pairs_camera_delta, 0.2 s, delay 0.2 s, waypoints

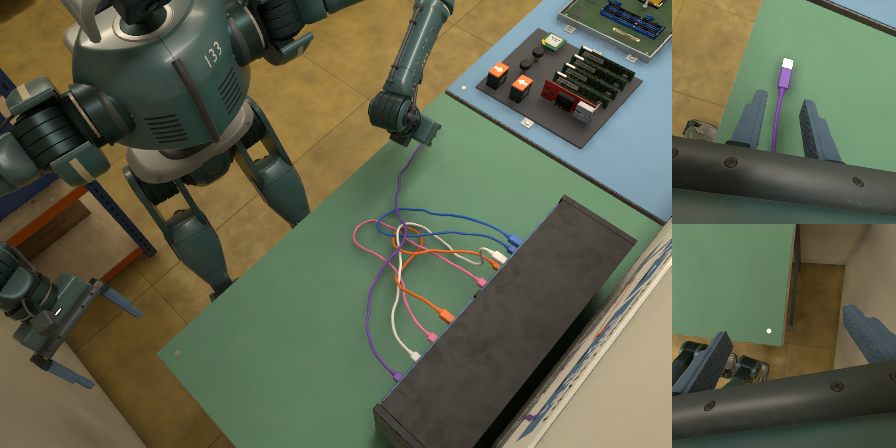R -347 187 822, 54 60 59, -45 80 -40, 110. L 181 -198 1124, 41 -1 91, 79 50 -35, 34. Base. Camera 1807, -9 -48 -87

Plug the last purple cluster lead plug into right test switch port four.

R: position x=+0 y=+0 z=+0 | L: position x=+4 y=-1 z=+7 | base forward=+0 left=+0 turn_left=+0.0
